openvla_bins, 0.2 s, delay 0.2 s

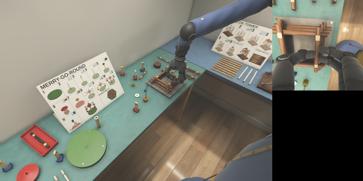R 259 -68 1059, -2 69 72, 73 51 -47, 7, tips 0 -17 159, 15 12 160, -15 12 160. Base. Camera 783, 1 -69 -72

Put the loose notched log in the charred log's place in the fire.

128 127 127 128 128 128 28 128 125 128 128 130 128 128 130 128 128 128 128
